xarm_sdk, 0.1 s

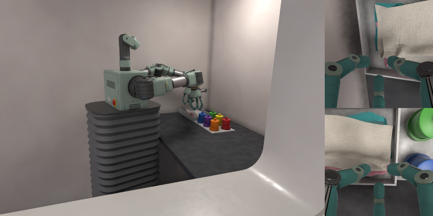R 627 46 982, 22 0 -98, -67 -73 -15, 30, tips 0 -23 146, 20 12 147, -19 12 147. L 683 240 978, 10 25 -96, 26 -94 -21, 31, tips 0 23 146, 20 -12 146, -20 -12 147. Base. Camera -479 -1257 1396, 50 83 -24, 86 -52 1
right.set_servo_cartesian([627.0, 46.4, 982.3, -171.4, -9.2, -43.8])
right.set_gripper_position(181)
right.move_thumb(0.0, -23.3, 146.4)
right.move_index(20.3, 11.5, 146.7)
right.move_middle(-19.5, 11.7, 146.8)
left.set_servo_cartesian([683.5, 239.7, 977.7, -167.6, -9.3, 13.5])
left.set_gripper_position(185)
left.move_thumb(0.0, 22.9, 146.4)
left.move_index(20.4, -12.0, 146.3)
left.move_middle(-20.5, -11.9, 146.7)
base.move(0.0, 0.0, 0.0)

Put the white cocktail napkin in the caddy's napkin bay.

right.set_servo_cartesian([626.6, 46.6, 987.8, -171.4, -9.2, -43.8])
right.move_thumb(0.0, -23.2, 146.4)
right.move_index(20.1, 11.6, 146.8)
right.move_middle(-19.3, 11.5, 146.6)
left.set_servo_cartesian([683.8, 239.4, 984.0, -167.9, -8.8, 13.6])
left.move_thumb(0.0, 22.8, 146.4)
left.move_index(20.1, -12.0, 146.2)
left.move_middle(-20.3, -12.0, 146.8)
